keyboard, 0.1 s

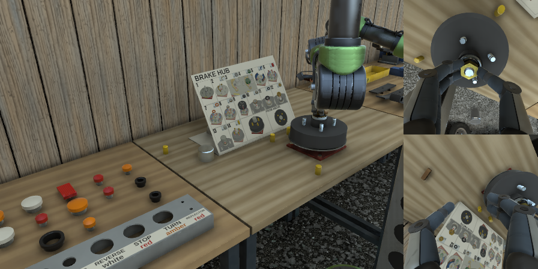R 454 415 1313, 0 100 0, -2 0 -100, 59, tips 0 -39 145, 12 38 146, -12 37 146. L 389 471 1167, 0 100 0, 46 0 89, 21, tips 0 18 144, 12 -20 146, -12 -21 146. Base. Camera 618, -2 43 90, 100 5 0

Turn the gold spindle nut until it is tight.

L> s1 e5 x17
